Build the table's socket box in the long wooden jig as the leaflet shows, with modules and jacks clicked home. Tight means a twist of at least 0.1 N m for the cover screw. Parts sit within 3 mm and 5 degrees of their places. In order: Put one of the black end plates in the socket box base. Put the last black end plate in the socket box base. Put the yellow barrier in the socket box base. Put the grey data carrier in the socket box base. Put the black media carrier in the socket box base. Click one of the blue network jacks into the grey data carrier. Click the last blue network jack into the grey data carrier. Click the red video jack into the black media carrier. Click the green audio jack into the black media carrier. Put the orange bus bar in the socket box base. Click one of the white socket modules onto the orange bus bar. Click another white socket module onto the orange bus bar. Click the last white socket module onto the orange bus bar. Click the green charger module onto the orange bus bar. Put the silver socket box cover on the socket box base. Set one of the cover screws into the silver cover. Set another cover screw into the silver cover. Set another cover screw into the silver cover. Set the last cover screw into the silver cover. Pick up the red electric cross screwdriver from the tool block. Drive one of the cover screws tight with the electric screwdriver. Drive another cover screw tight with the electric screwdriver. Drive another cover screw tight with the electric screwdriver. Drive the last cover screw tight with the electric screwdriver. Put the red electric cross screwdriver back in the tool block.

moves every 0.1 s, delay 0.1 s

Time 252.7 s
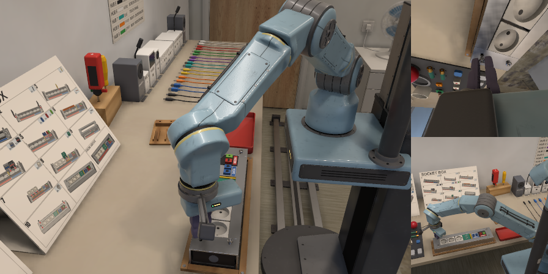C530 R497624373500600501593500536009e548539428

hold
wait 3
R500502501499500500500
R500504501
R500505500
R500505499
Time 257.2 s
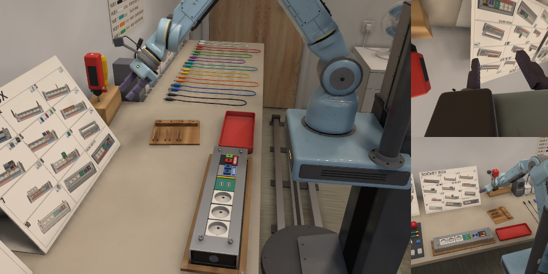C530 R441598484432565466544499410058e536508509

R477497552497518511500
R476498555498520512500
R477499553498520511500
R479501549499518510500
R484502539500514509500
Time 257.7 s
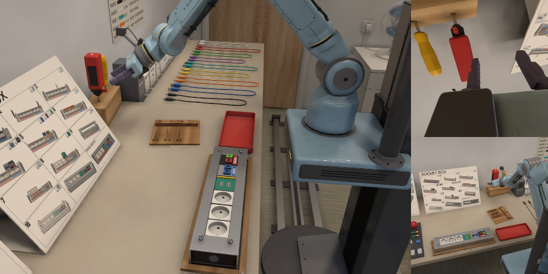C530 R429596512414549490511499401058e530513503

R490504525500509506500
R495503512500505503500
R498503505
R499502501
hold
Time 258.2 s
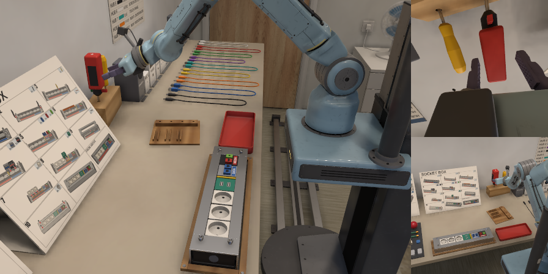C530 R424598524409541503496500400058e525519501

hold
hold
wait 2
R494503500
R487505500
R483508500
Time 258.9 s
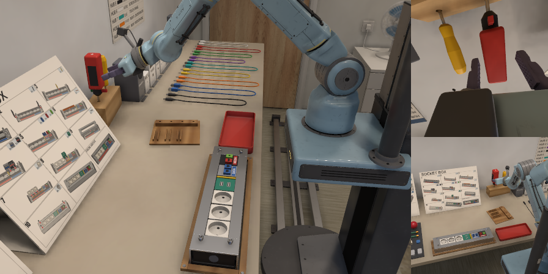C530 R423599524409541503496500400058e524519501

R482508501
R482508501
R484507500
R489505498
R493503497500500501500
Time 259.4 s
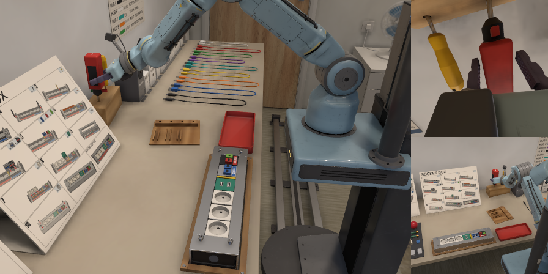C530 R414603524409541503496500400058e518527502

R496501496
R498500497
hold
R500500500
R500500500500500500460
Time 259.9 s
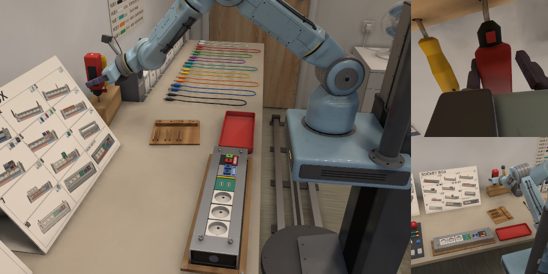C530 R411604523409540503496500400058e516529501

R500500500500500500460
R500500500500500500460
R500500500500500500460
R500500500500500500490
R500500500500500500490
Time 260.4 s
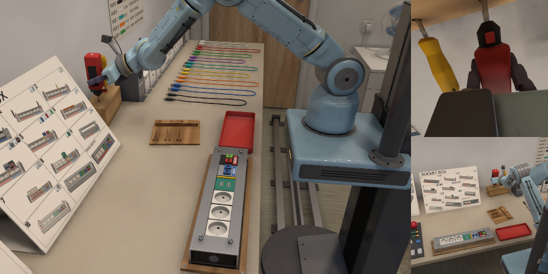C530 R411604523409540503496500400042e516529501

R500500500500500500490
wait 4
R500497500
R500492500
R500484500
R501478500
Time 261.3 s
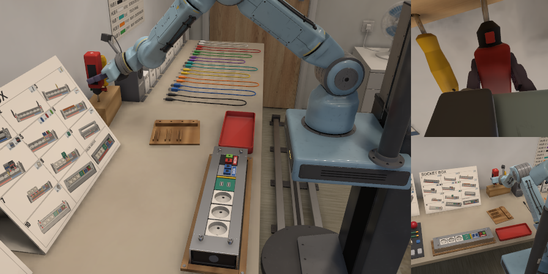C530 R411602523409540504496500400041e517528501

R501475500
R500475500
R500475500
R500475500
R501475499
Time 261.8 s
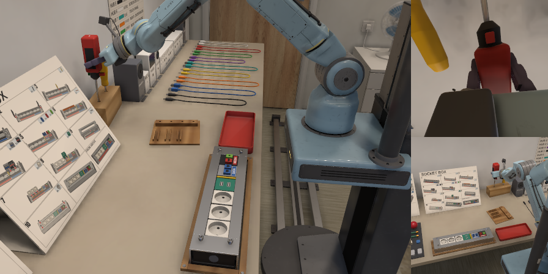C530 R411589523409540504496500400041e522521503

R502477495500499500500
R509482480500493500500
R517488465500488500500e518484509
R523493455499484500500e518484508
R525496449499482500500e517486505
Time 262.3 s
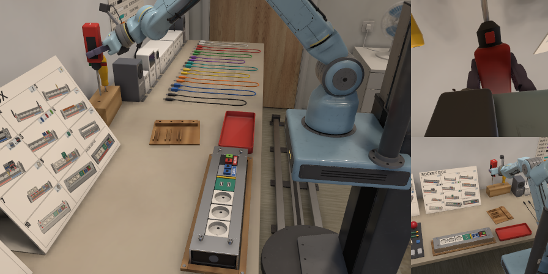C530 R416579512409540492509500400041e530514505

R526497447500482500500e515488503
R526498447500482500500
R526499448499482500500
R526500448499481499500
R527500446500481499500
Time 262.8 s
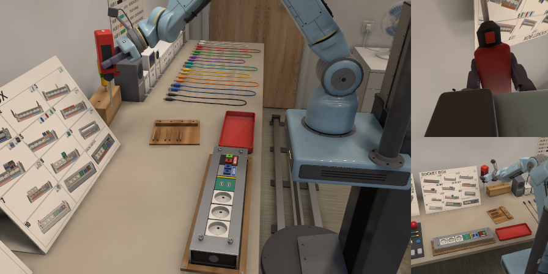C530 R430578484417540462541499409041e538507506

R527500447500482500500
R527501447499481500500
R528501447499481500500
R528502448500482499500
R528502448500482499500
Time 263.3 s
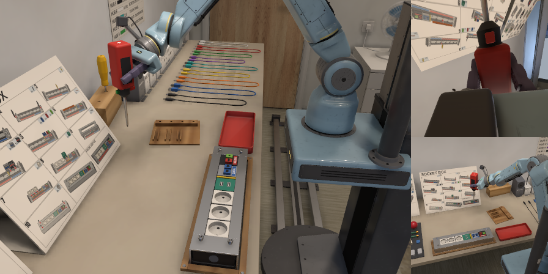C530 R445578455435540436570499429041e540505504

R528502449499481500500
R528502449499481500500
R528502449500481500500
R528503449500482500500
R528504450500482499500
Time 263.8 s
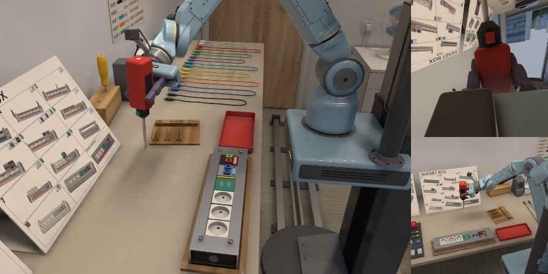C530 R461579427461541417590500457041e538507499

R528503451500482499500
R528503452500482500500
R528504451499482500500
R528505451500482499500
R528505452500482499500
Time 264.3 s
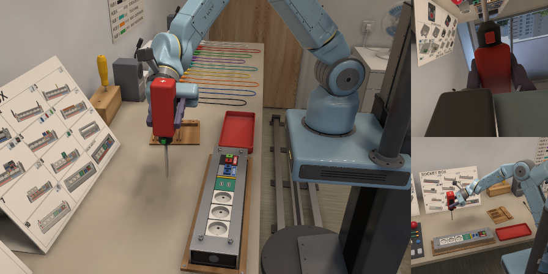C530 R476582399492541409600499491041e533512489

R528506452500482500500
R527508453500483500500
R525510457500484500500
R522511463499486500500
R515510475499490500500
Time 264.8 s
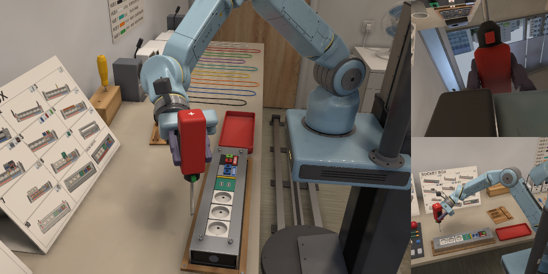C530 R491587374521541411597499523041e527522474

R508509487500495499500
R503505495500498499500
R501503499
hold
hold
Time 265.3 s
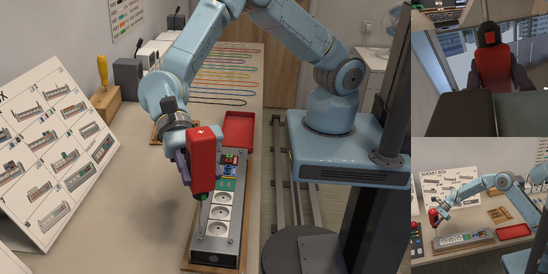C530 R494591368528541413595499530041e524528468

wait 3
R500502500
R500506500
R500508500501500500500
R500507500
R500506500
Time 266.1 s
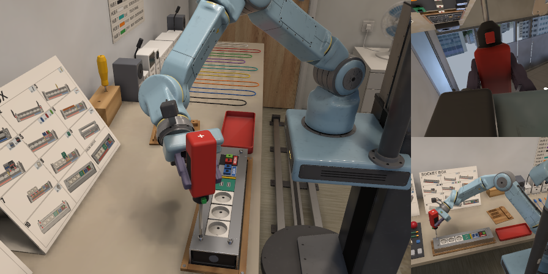C530 R494593368528541413595498530041e524529467

R500507500
hold
hold
R500506499
hold
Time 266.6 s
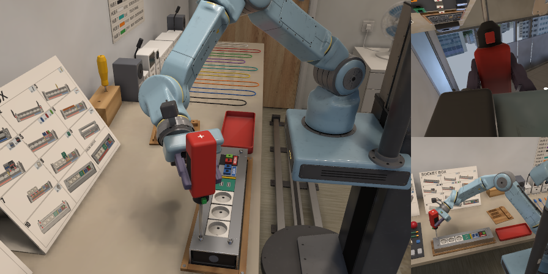C530 R494593368528541413595499530041e523529467

hold
R500505500
hold
R500506500
hold
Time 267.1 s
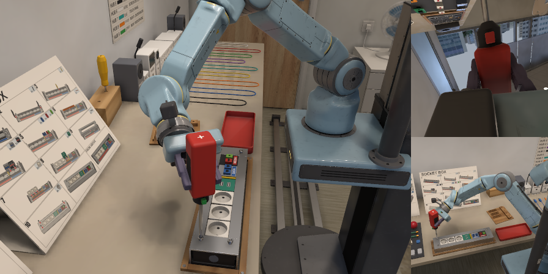C530 R494593368528541413595498530041e523529467

hold
hold
hold
hold
R500506500
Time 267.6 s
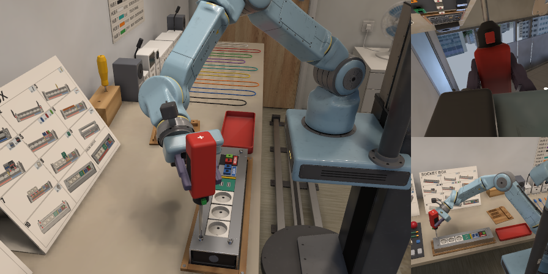C530 R494593368528541413595498530041e523529467

hold
hold
hold
R500506499
hold
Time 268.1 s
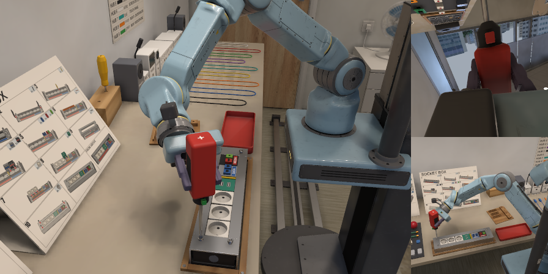C530 R494593368528541413595498530041e523529467

R500506500
R500506500
hold
hold
hold
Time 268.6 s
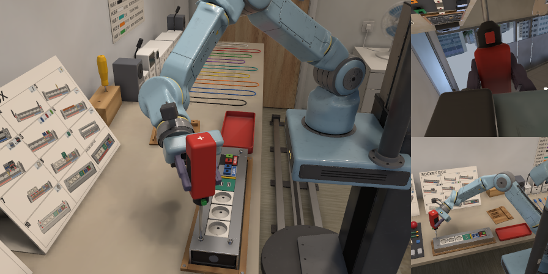C530 R494594368528541413595498530041e523529467

R500506500
hold
hold
hold
R500506500
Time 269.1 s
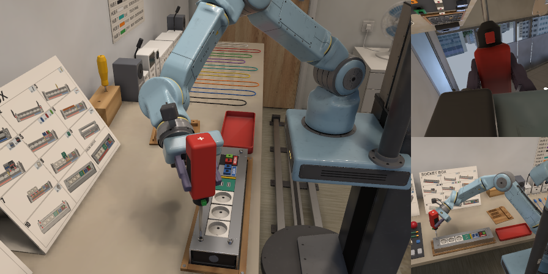C530 R494594368528541413595498530041e523529467

hold
hold
R500506499
hold
R500506500
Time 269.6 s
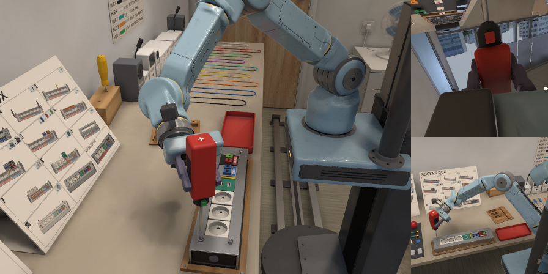C530 R494594368528541413595498530041e523530467

hold
hold
R500506500
hold
hold
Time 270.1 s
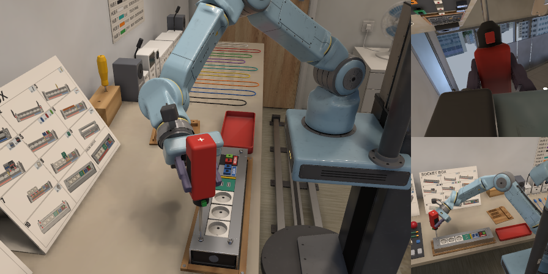C530 R494594368529541413595499531041e523530467

hold
hold
hold
hold
hold
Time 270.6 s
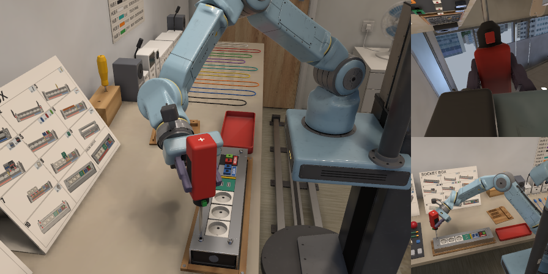C530 R495594368530541414595499532041e523530467

R500504499500496500500
R501501499500491500500
R501498499500493500500
R501493500
R504485500500501500500
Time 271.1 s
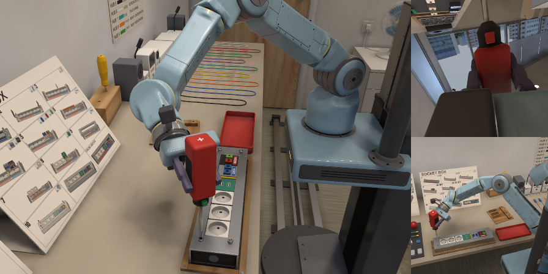C530 R495594368537541417592498540041e522533466

R510481499500502500500
R523486496500505500500
R532495495500507500500
R527504497501506500500
R515508499
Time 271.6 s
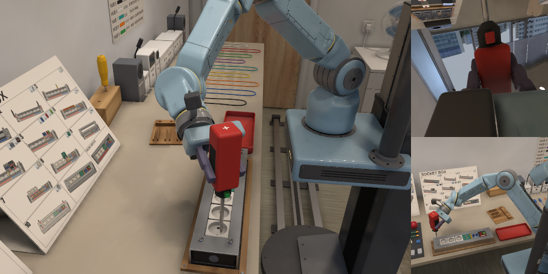C530 R506588366530541414595499533041e528523467

R506507500500501499500
R502503500
R501501501
hold
hold
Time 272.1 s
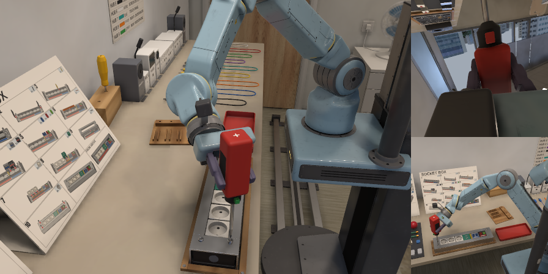C530 R508591366529541413595498531041e529523468

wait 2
R500501500
R499505500500501500500
R499507499
R500506500
R500506500
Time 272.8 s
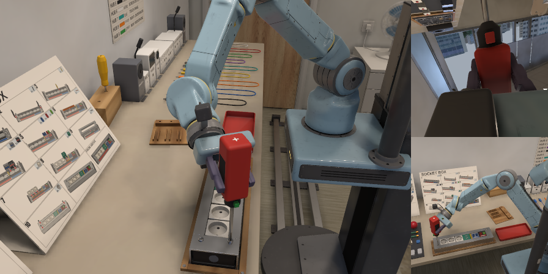C530 R508593366528541413595498530041e528523467

R500505500
hold
R500506500
hold
hold
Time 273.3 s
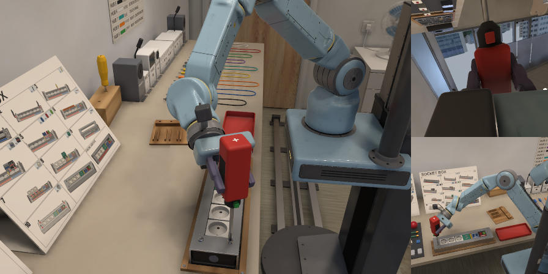C530 R508593366528541413595498530041e528524467

R500505499500500501500
hold
R500505500
R500506500
hold
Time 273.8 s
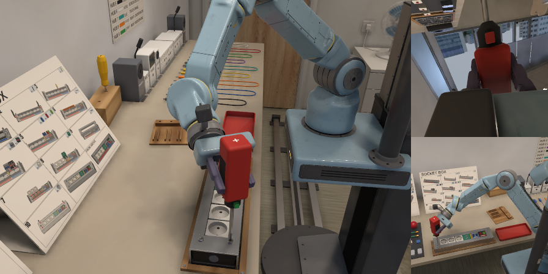C530 R508593366528541413595499530041e528524467

R500505499
hold
hold
R500506500
hold
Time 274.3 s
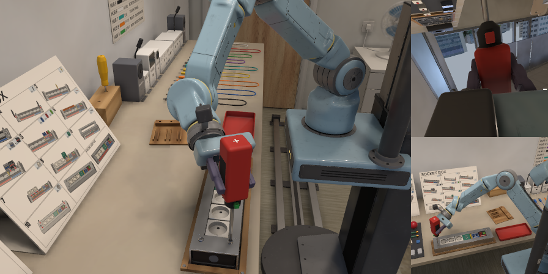C530 R508593366528541413595499530041e528524467

hold
hold
hold
hold
hold
